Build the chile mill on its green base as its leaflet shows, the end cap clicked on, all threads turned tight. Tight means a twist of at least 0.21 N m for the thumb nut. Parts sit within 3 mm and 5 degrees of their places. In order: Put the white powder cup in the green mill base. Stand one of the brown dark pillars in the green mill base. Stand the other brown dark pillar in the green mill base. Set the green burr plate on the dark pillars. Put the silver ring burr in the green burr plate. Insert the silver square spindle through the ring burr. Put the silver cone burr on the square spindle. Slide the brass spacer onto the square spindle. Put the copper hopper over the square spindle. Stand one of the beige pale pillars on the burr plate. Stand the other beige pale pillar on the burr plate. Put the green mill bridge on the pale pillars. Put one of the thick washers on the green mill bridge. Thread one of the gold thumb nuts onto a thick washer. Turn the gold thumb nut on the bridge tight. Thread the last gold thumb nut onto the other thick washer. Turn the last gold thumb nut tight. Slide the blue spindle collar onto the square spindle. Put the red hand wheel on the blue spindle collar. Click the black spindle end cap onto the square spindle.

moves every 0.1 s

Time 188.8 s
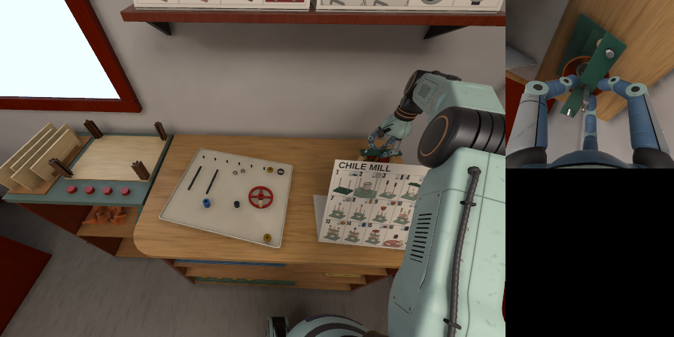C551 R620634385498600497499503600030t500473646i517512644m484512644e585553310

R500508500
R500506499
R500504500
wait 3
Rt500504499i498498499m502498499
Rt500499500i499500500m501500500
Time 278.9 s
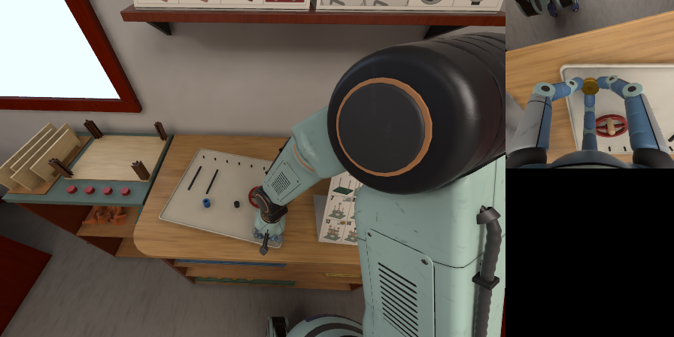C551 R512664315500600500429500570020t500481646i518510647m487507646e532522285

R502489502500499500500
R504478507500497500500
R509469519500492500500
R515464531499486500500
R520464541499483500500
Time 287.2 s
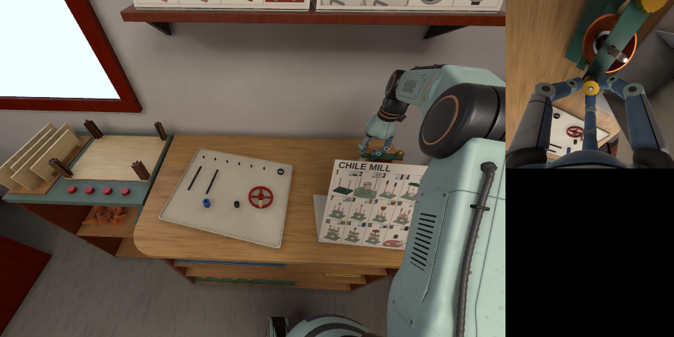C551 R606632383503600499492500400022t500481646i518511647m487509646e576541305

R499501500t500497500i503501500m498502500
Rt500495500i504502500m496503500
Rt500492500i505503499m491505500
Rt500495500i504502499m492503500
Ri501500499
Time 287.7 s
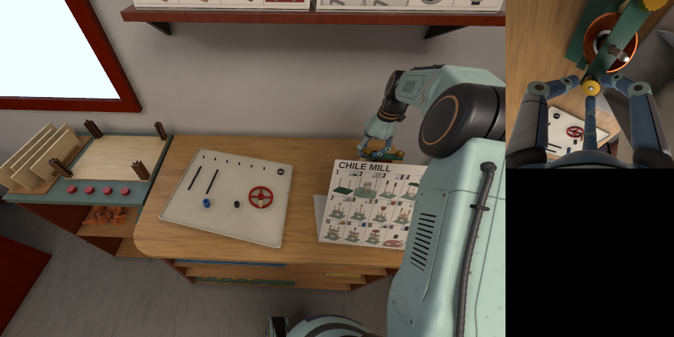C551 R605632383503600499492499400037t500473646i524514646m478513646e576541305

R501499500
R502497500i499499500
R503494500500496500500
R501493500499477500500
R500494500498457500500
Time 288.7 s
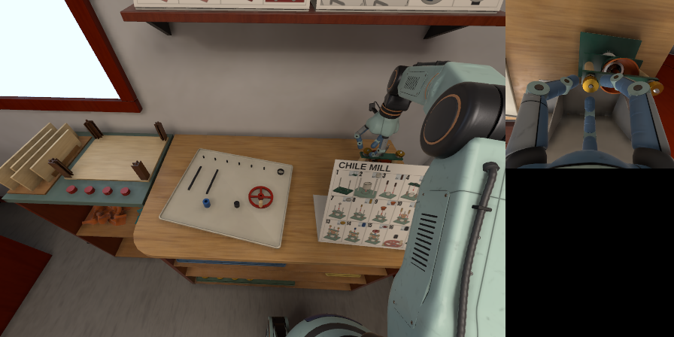C551 R606629383504600499593496463037t500473646i523513646m477514646e576541305

R500500500498446500500
R500501500498445500500
R500500500498445501500
R500500500498446501500
R500500500498446500500
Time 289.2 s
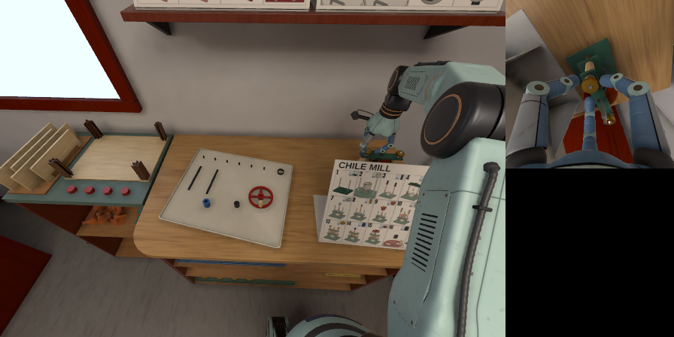C551 R606629383503600499580498560037t500473646i523513646m477514646e576541305

R500500500498445500500
R500500500498445500500
R500501500498445500500
R500500500498445500500
R500500500498445500500
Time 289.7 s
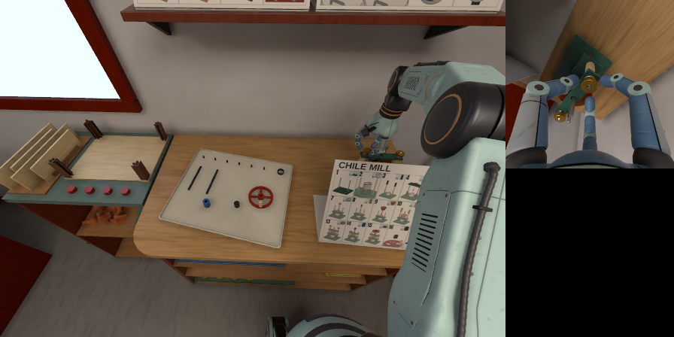C551 R606629383503600500488501599037t500473646i523513646m477514646e576541305

R500500500498446500500
R500500500498446500500
R500500500498446500500
R500500500498445500500
R500500500498445500500
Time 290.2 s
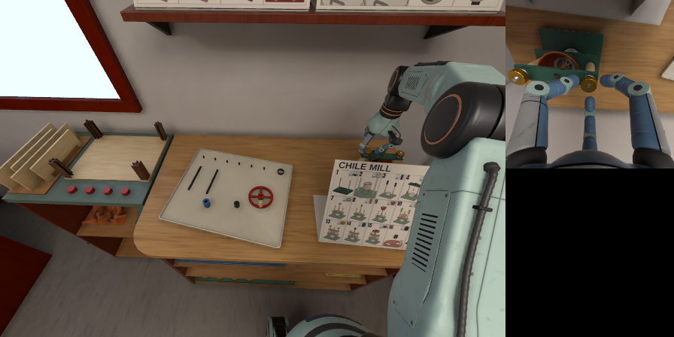C551 R606629383503600499409503540037t500473646i523513646m477514646e576541305

R500500500498445500500
R500500500498446500500
R500500500498446500500
R500501500498446500500
R501504500498446500500
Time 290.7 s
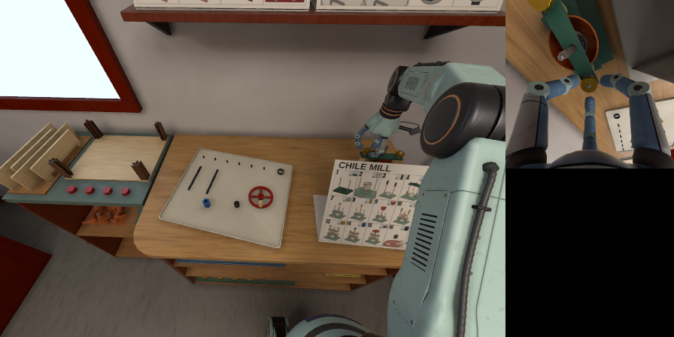C551 R606629383503600499413502451037t500473646i523513646m477514646e576541305

R501507500499449500500
R501506500499468500500
R500502500500489500500
hold
hold
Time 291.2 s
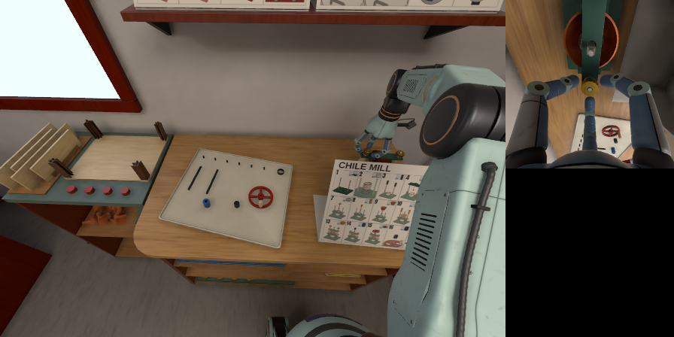C551 R606631383503600499447501415037t500473646i523513646m477514646e576541305

Rt500504500i496498500m504498500
hold
Rt500504500m504498500
Rt500504500i496498500m504497500
Rt500501499i498499499m502498499
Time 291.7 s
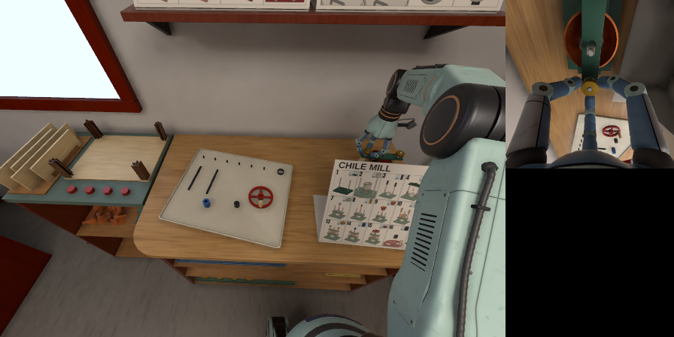C551 R606631383503600499446501416026t500479646i519511646m482511646e576541305

Rt500505498i493496497m507495497
Rt500501500i498499499m502499499
Rt500504499i494496498m506497498
R500500500500504500500t500507498i490494496m509495496
R500500500500523500500t500508497i489494495m510494495
R500500500501543500500
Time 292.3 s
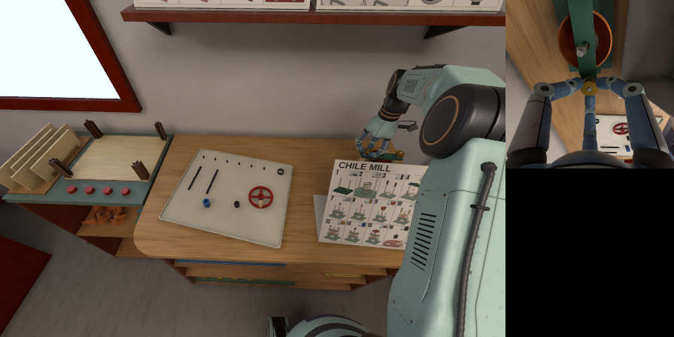C551 R606632383503600499428501431022t500481646i517509646m484510645e576542305

R500500500502553499500t500508497i489494495m510493495
R500500500502554499500t500510496i487493494m512492494
R500500500502554500500t500511495i486492493m513491493
R501500500502555500500
R501500500502556500500
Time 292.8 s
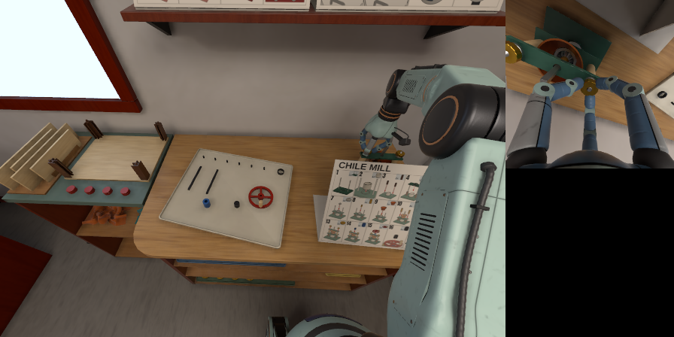C551 R606632383503600499404504526021t500481646i516509645m484509645e576542305

R500500500502555500500
R500500499502555500500
R500500499502555500500
R500500499502555500500
R500500499502555500500
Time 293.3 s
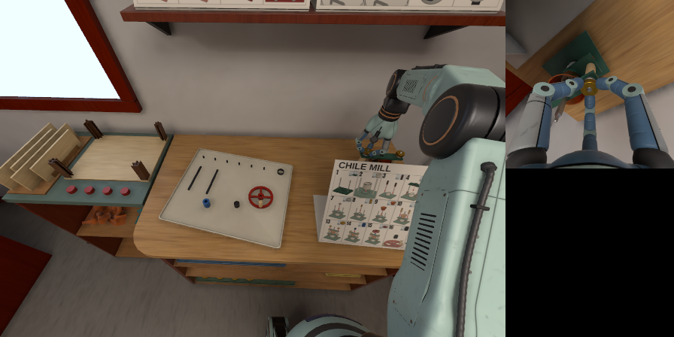C551 R606632383503600499474502596021t500481645i516510645m484510646e576542305

R500500500502555500500
R500500500502555500500
R499500499502555500500
R499500500502555499500
R499500500502555499500m514490492
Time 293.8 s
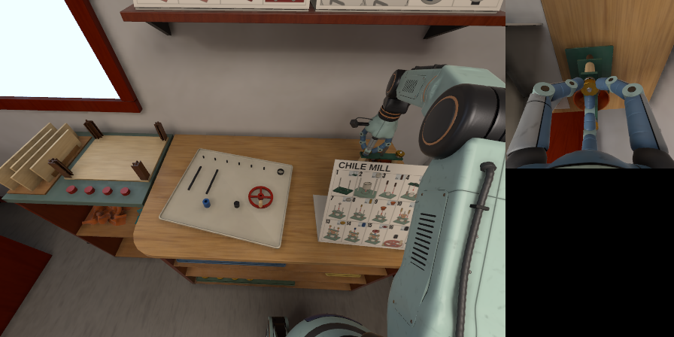C551 R606632383503600499570498572021t500481645i515510645m484510646e576542305

R499500500502555500500
R500500500502555500500
R499500500502555500500
R499500500502555500500
R499500500502555499500
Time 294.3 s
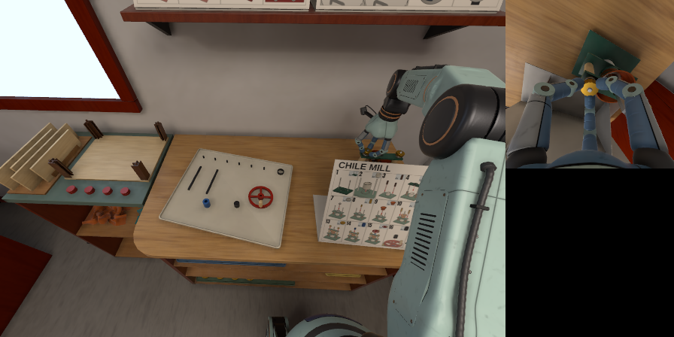C551 R606632383503600499599497486021t500482645i516510646m484510646e576542306

R499500500502554499500
R499500500502554500500
R500500500502555500500
R500500501502555499500
R500500501502556499500
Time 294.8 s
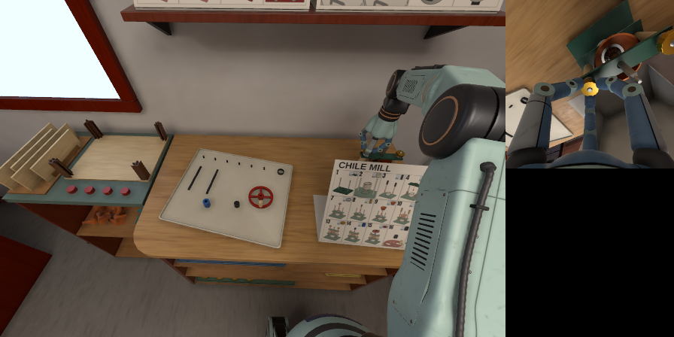C551 R606632383503600499529498404021t500481645i516510646m485510646e576542306

R500500500502551500500
R500500500502531500500
R500500500501511500500
hold
hold
R500498501t500508497i489494495m510492495
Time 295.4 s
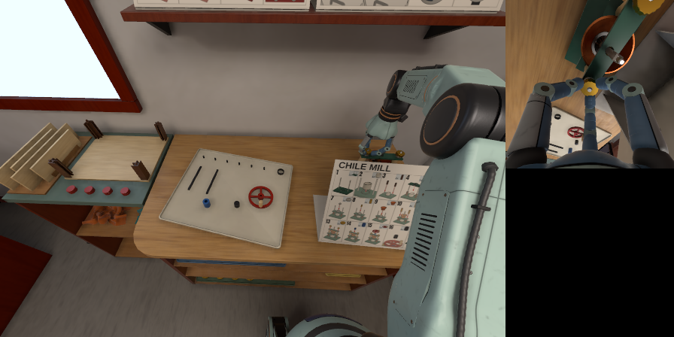C551 R606632382503600500491500400021t500481645i516510646m485510646e576541305

R499496501500496500500t500503499i496498498m503497498
R499494501499477500500t500499500i501500500m499500500
R499493500498457500500t500497500i503501500m498502500
R499495500498447500500m498502500
R500499500498446500500m497502500
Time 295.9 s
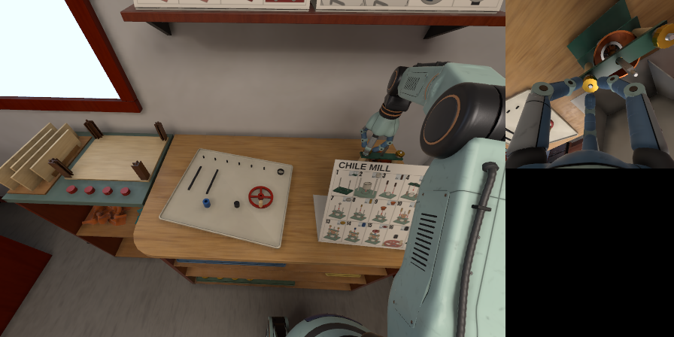C551 R606630383503600499544498410026t500479646i519511646m483511646e576541305

R500500500498445500500t500498500i502501500m497501500
R500500500498445500500i502501500
R500500500498446500500t500498500m498501500
R500500500498445500500t500499501
R500500500498445500500t500499501m499500501
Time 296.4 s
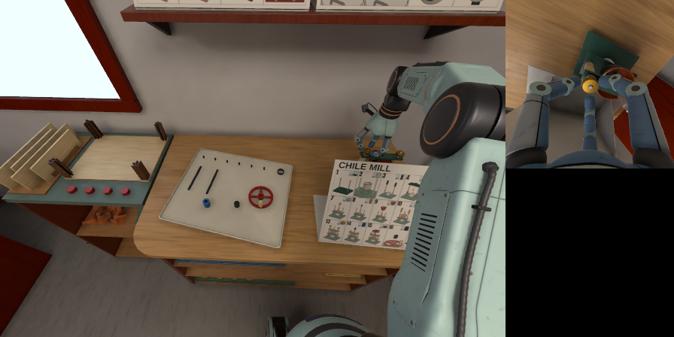C551 R606629383504600499600496491032t500476646i521512646m479512646e576541305

R500500500498445500500
R500500500498446501500
R500500500498446501500
R500501500498445500500
R500500500498445500500
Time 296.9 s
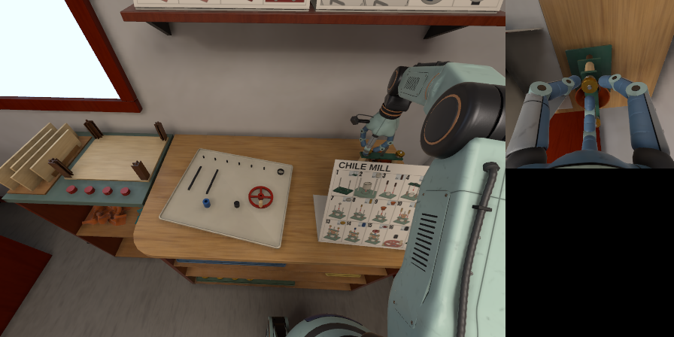C551 R606630383503600499558499582033t500476647i521512646m479512647e576541305

R500500500498445500500
R500500500498445500500
R500500500498446500500
R500500500498446500500
R500500500498445500500
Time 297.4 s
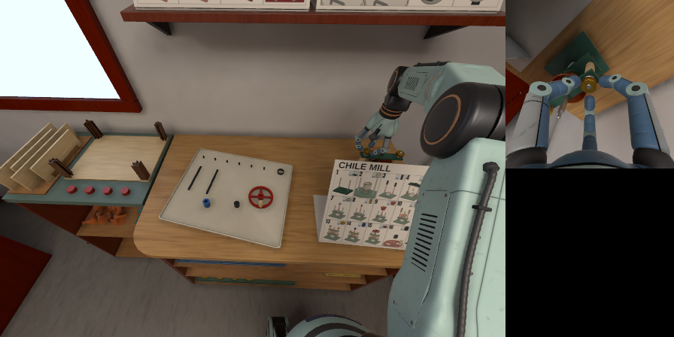C551 R606630383503600499459502591033t500476647i521512646m479512647e576541305

R500500500498445500500
R500500500498446500500
R500500500498446500500
R500500500498445500500
R500500500498445500500
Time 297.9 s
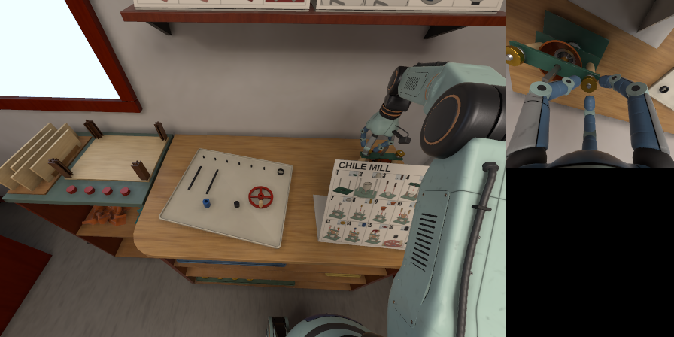C551 R606630383503600499401503512033t500476647i521512646m479512647e576541305

R500500500498445500500
R500501500498444500500
R501504500498445500500
R501507500499449500500
R501506500499469500500
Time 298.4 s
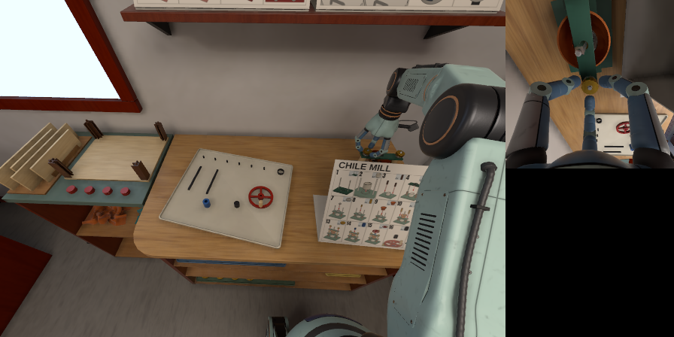C551 R606631383503600499438501422033t500476647i521512646m479512647e576541305

R500502500500489500500
R500500500500498500500
hold
hold
Rt500505500i496498500m505497500
hold
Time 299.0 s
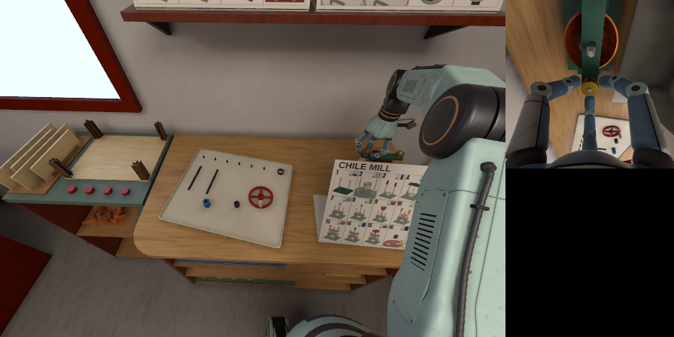C551 R606632383503600499446501416031t500477647i520512646m480512647e576542305

Ri496498500
Rt500504498i496497498m505497497
Rt500507497i492495496m509495495
Ri492495496
R500500500500504500500t500507497i491495496m509495496
R500500500501523500500t500508496i490494495m510494495
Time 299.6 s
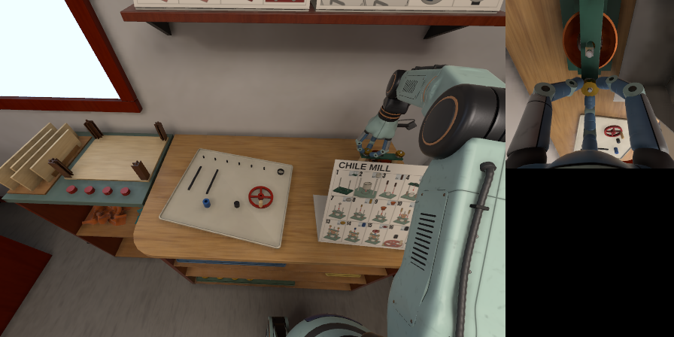C551 R606632383503600499440501420022t500481646i517509646m484510646e576542305

R500500500502544500500
R500500500502553500500t500508497i489495495m510493495
R500499500502554500500t500510496i487495494m512492494
R500499500502555500500t500511495i485494493m513491492
R500500500502555500500t500512495m514490492
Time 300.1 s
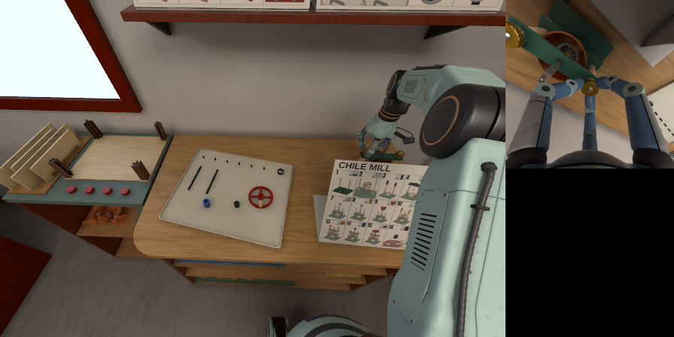C551 R607632383503600499400503496021t500481646i517509646m484510646e576542305

R499500500502555500500t500511495
R499500500502555500500
R500500500502555500500
R500499500502554500500
R500499500502554500500
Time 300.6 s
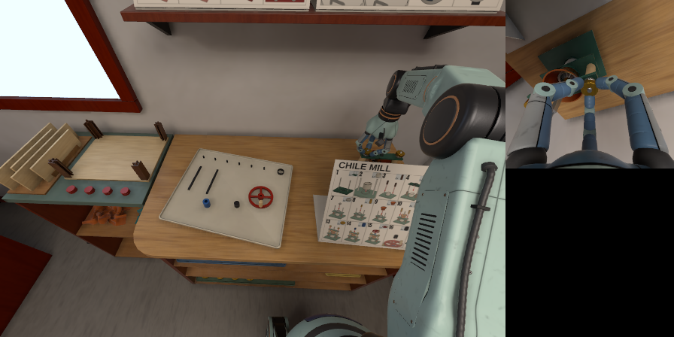C551 R606632383503600499455502589021t500481646i516509645m484509646e576541305

R500500500502555500500m514491492
R500500500502555500500
R500499500502555500500i487495494m513491493
R500500500502555500500
R500500500502554500500
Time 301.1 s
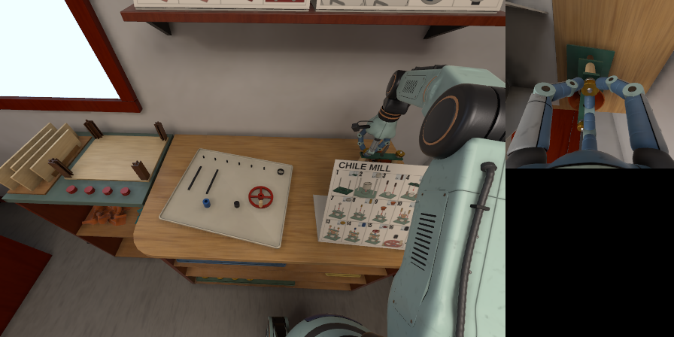C551 R606632383503600499554499584021t500482646i516510645m484509646e576542305

R500500500502554500500
R500500500502556500500
R500500500502555499500
R500500500502555499500
R500499500502554500500
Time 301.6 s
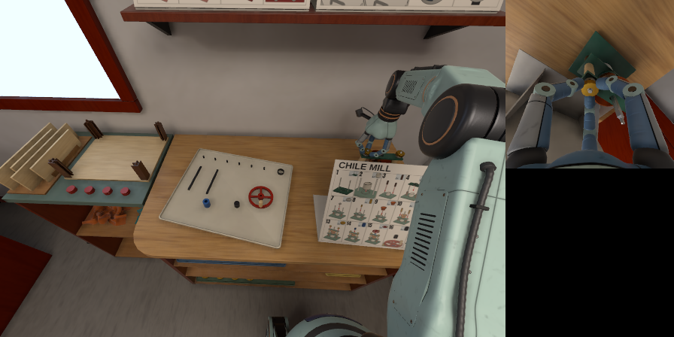C551 R606632383503600499600497496021t500482646i516510646m484509646e576542305

R500500500502554500500
R500500500502555500500
R500500500502555500500
R500500499502555499500
R500500499502555499500t500509496m514491492
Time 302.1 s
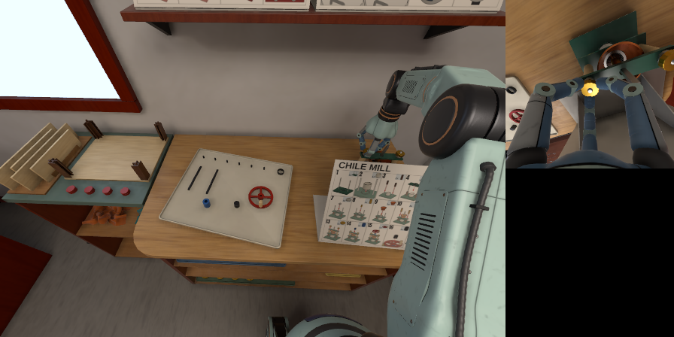C551 R606632383503600499548498412021t500482646i516510646m484509646e576542305

R500500500502555500500
R500500500502551500500
R500500500501532500500
Rt500510496i486494493
R500500500500502500500
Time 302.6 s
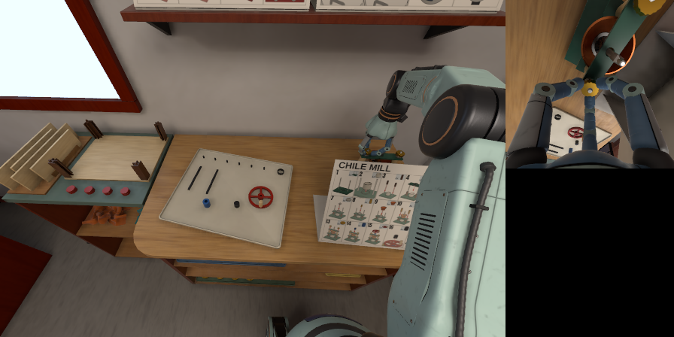C551 R607632383503600499490499400021t500481646i516510646m484509646e576542306

hold
hold
R499498500t500507497i489496495m510493495
R499496500500496500500t500502499i496498499m504498499
R499494500499477500500t500499500i501500500m499501500
R498492500499457500500t500497500i503501500m497502500
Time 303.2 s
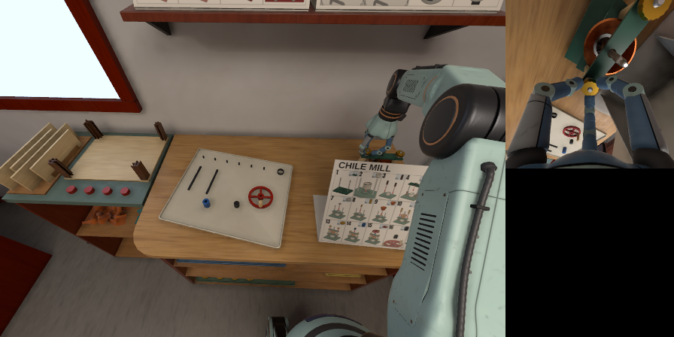C551 R606631383503600499505499400024t500480646i517510646m483509647e576542305

R499494500498447500500t500497499i503501499
R500499499498445500500t500497500m497502500
R500501500498445500500t500498500i502501500
R500500500498445500500t500498501m498501500
R500500500498445500500i501501501
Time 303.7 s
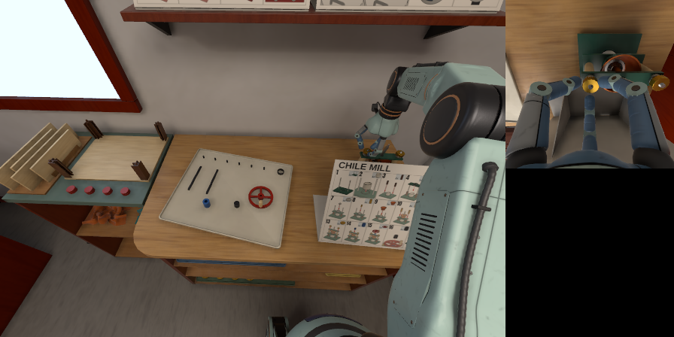C551 R606630383503600499588497452031t500477646i520512646m480512647e576541305

R500500500498446500500
R500500500498445500500
R500500500498445500500
R500500500498446500500
R500500500498445500500
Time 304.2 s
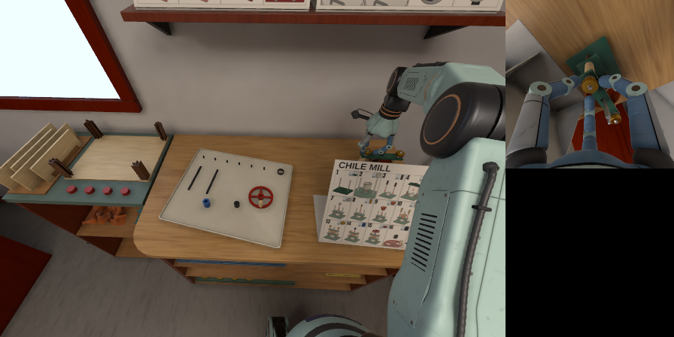C551 R606630383504600499586497550033t500476647i521512646m479512647e576541305

R500500500498444500500
R500500500497445500500
R500500500497445500500
R500500500498445500500
R500500500498445501500
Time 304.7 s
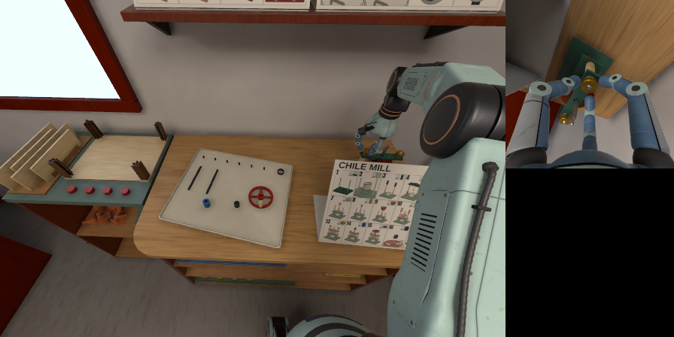C551 R606630383504600499499501600033t500476647i521512646m479512647e576541305

R500500500498446500500
R500501500498445500500
R500500500498445500500
R500500500498445500500
R500500500498445500500
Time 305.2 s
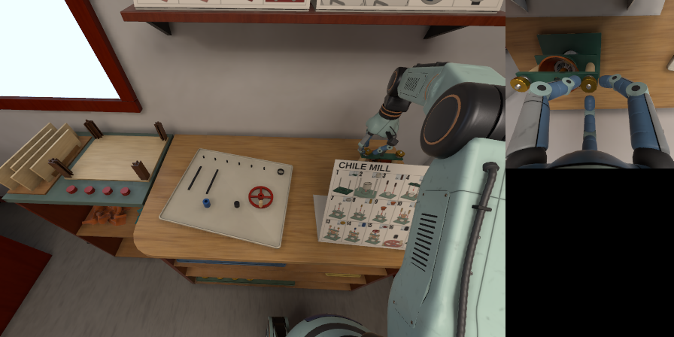C551 R606630383503600499414503550033t500476647i521512646m479512647e576541305

R500500500498445500500
R500500500498445500500
R500500500498445500500
R500500500498445500500
R501504500498445500500
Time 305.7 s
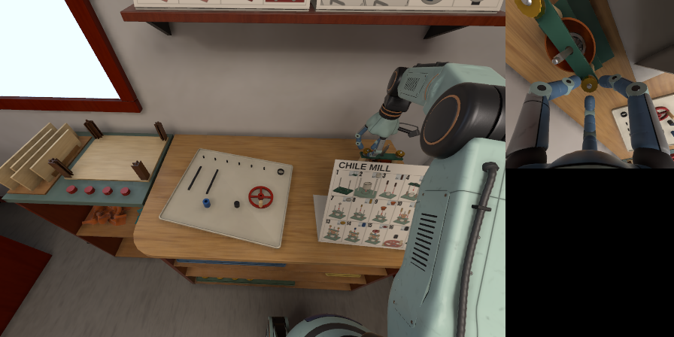C551 R606630383503600499413502451033t500476647i521512646m479512647e576541305

R501508500498450500500
R501506500499468500500
hold
hold
hold
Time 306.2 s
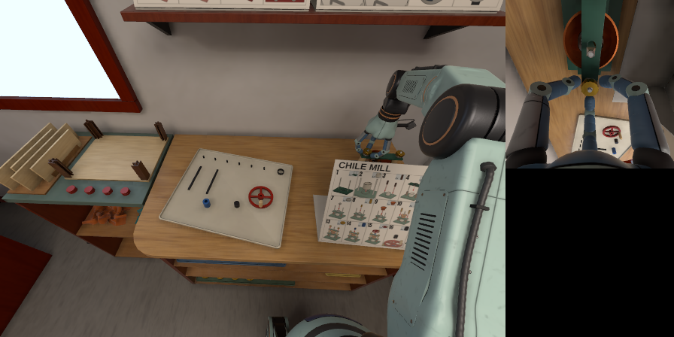C551 R606632383503600499446501416033t500476647i521512646m479512647e576542305

Rt500505500i496498500m504498500
hold
Rt500501500i499499500m501499500
Rt500504499i494496498m506497498
R500500500500512500500t500509496i489493495m511493495
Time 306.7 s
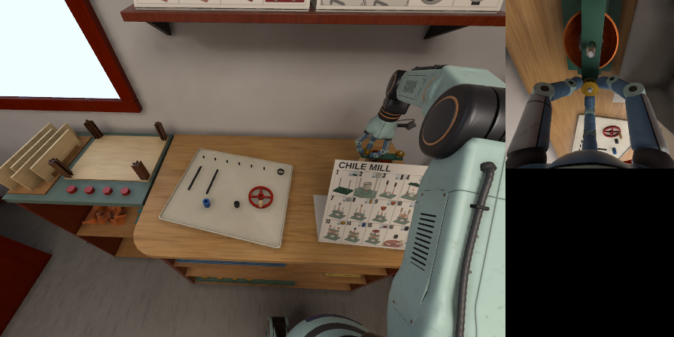C551 R606632383503600499444501417024t500480646i517510646m483510646e576542305

R500500500501534500500t500508497i491495496m510494496
R500500500502550500500t500508496i490495495m510494495
R500500500502555500500t500509497i489495495m510494495
R500500500502555500500t500509496i488494494m511493494
R500500499502555499500t500511495i486493493m513492493
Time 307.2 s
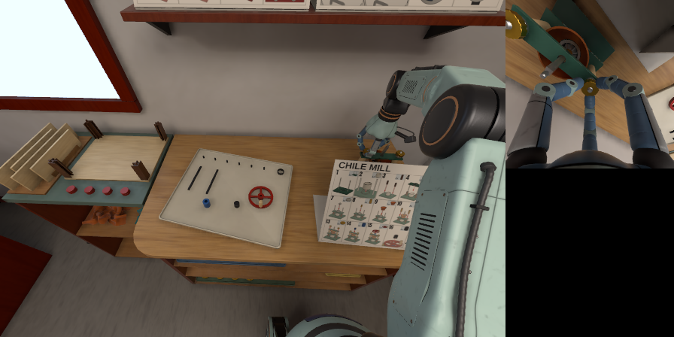C551 R606632383503600499400503496022t500481646i517509646m484509646e576542305

R500500499502555500500
R500500500502555500500t500510496i487494494m512493494
R500500500502555500500i488494494
R499500500502555500500
R499500500502555500500
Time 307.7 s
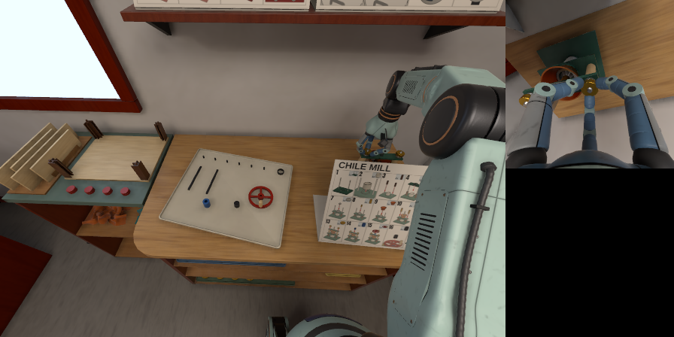C551 R607632383503600499438503578021t500481646i516509646m484509646e576542305

R499500500502554500500
R500500500502555500500t500509496i489494495m511494494
R500500500502555500500i490494495
R500500500502555500500t500508496
R499500500502555500500
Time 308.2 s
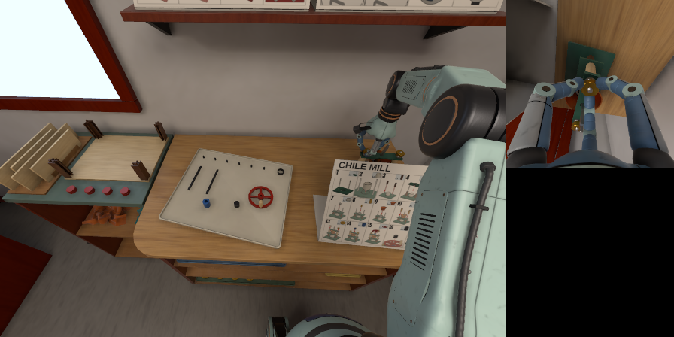C551 R607632383503600499545500589021t500481646i516509646m483509646e576542306

R499500500502555500500i489494495m512494494
R500500500502555499500t500510496i487493494m514493493
R500500500502555499500t500511496i486492493m515492492
R500500501502555500500t500511495i485492492m515491491
R500500501503555500500
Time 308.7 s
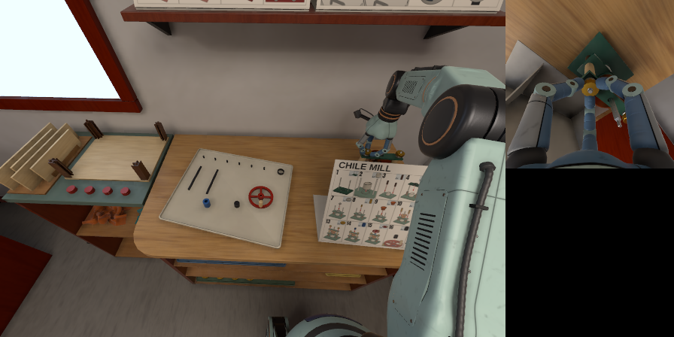C551 R606632383503600499600497507021t500482646i516510646m484509646e576542306

R500500500502555499500t500509496i487493494m513492493
R500500500502555499500i488493494m513493493
R500500501502555500500
R500500500502555500500
R501500500502555500500t500508497m512493494
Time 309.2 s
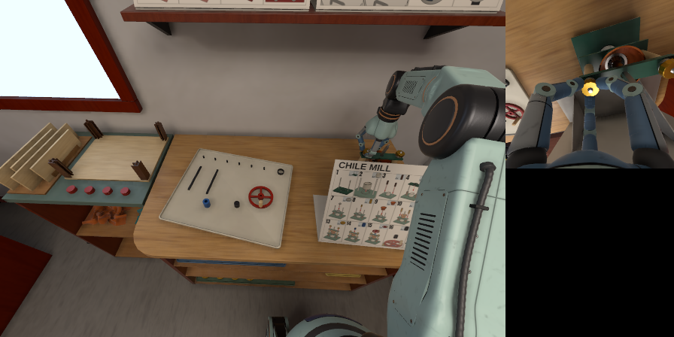C551 R606632383503600499556498417021t500482646i517510646m484510646e576542306

R501500500502555499500
R500500500502555499500
R500500500502542500500i488494494m511494494
R500500500501520500500t500508497i489495495m510494495
hold
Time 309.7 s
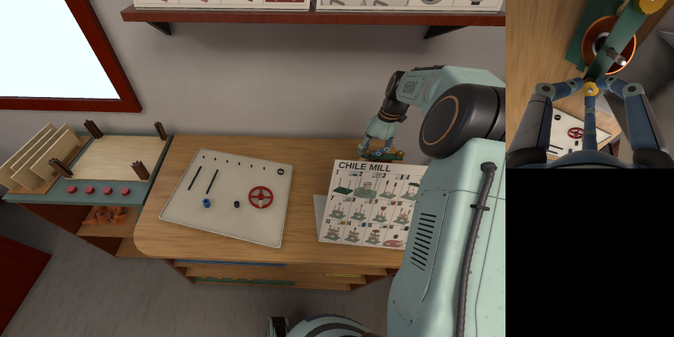C551 R606632383503600500490500400021t500481646i517509646m484510646e576542305

Rt500507497
Ri490495496m509495496
R500499500t500504499i495498498m505497498
R500497500t500501500i499500500m501500500
R500495500499488500500t500498500i502501500m498501500
R499494500499467500500t500496500i503502500m497502500
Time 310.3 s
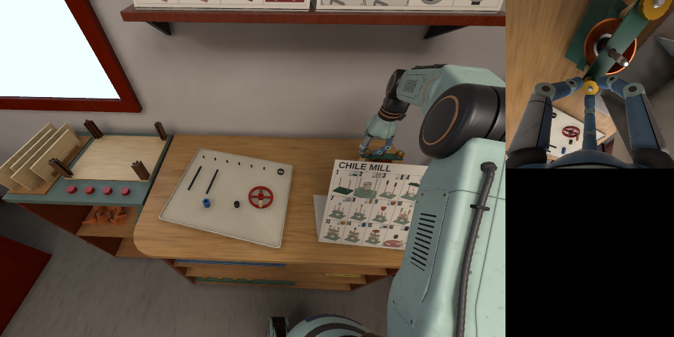C551 R606631383503600499505499400025t500480647i518511647m482510647e576541305

R499495500498451500500
R500498500498447500500
R500500500498446500500t500498500m498501500
R500500500498446500500i501500500
R500500500498445500500
